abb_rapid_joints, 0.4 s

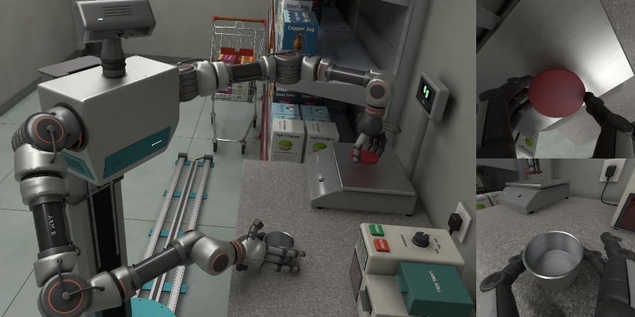R joints 41 29 -73 110 41 -22 96, 559 82 40, 33 90 -30, 94 -34 3, 76, tips 0 -50 145, 23 78 145, 0 43 146, -23 78 145. L joints 99 58 -100 55 -84 91 -108, 623 549 153, 0 -1 -100, -25 -97 1, 86, tips 0 54 145, 23 -43 147, 0 -49 146, -23 -45 147. Torso joints 741. Base. Camera 971 -820 855, -46 74 -49, 83 55 5
T_ROB_R: MoveAbsJ [41.1,29.0,-73.0,110.0,40.6,-22.0,95.7], vmax, fine, tool0;
T_ROB_R: g_MoveTo 75.5;
T_ROB_R: Set_thumb [0.0,-50.0,145.1];
T_ROB_R: Set_index [23.0,77.8,145.1];
T_ROB_R: Set_middle [0.0,43.2,146.3];
T_ROB_R: Set_ring [-23.0,77.8,145.1];
T_ROB_L: MoveAbsJ [99.1,58.1,-100.1,54.6,-84.4,91.0,-108.2], vmax, fine, tool0;
T_ROB_L: g_MoveTo 85.9;
T_ROB_L: Set_thumb [0.0,54.1,144.7];
T_ROB_L: Set_index [23.0,-43.3,146.5];
T_ROB_L: Set_middle [0.0,-49.5,146.5];
T_ROB_L: Set_ring [-23.0,-45.2,146.5];
Set_torso [740.6];
Set_base [0.0,0.0,0.0];

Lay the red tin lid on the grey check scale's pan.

T_ROB_R: MoveAbsJ [41.1,29.1,-73.0,110.1,40.6,-22.0,95.7], vmax, fine, tool0;
T_ROB_R: g_MoveTo 60.5;
T_ROB_R: Set_thumb [0.0,-3.9,133.2];
T_ROB_R: Set_index [23.0,77.7,145.2];
T_ROB_R: Set_middle [0.0,-21.6,114.3];
T_ROB_R: Set_ring [-23.0,77.7,145.2];
T_ROB_L: MoveAbsJ [96.3,58.1,-100.1,52.3,-84.4,88.2,-110.4], vmax, fine, tool0;
T_ROB_L: g_MoveTo 70.9;
T_ROB_L: Set_thumb [0.0,6.3,134.5];
T_ROB_L: Set_index [23.0,-17.0,142.5];
T_ROB_L: Set_middle [0.0,-18.1,142.4];
T_ROB_L: Set_ring [-23.0,-15.8,141.5];
